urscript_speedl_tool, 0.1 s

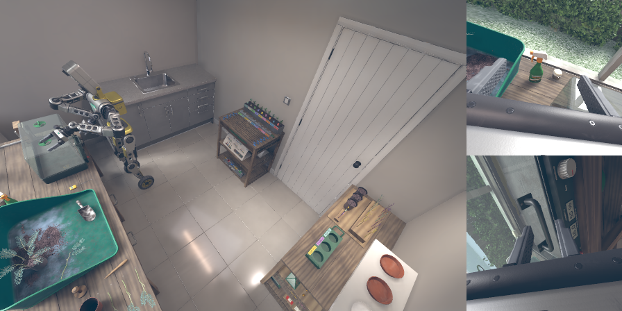R -1254 1313 1369, -58 64 -50, 53 77 36, 35. L -1182 1064 962, -61 25 -75, -78 0 63, 110. Base. Camera 1475, 8 73 68, 99 -11 0

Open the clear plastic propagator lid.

speedl(in_tool([0.000, 0.000, 0.000, 0.00, 0.00, 0.00]), a=5) # right
rq_move(174) # right
speedl(in_tool([0.000, 0.000, 0.000, 0.00, 0.00, 0.00]), a=5) # left
rq_move(0) # left
set_base([0.070, 0.002, 0.30])
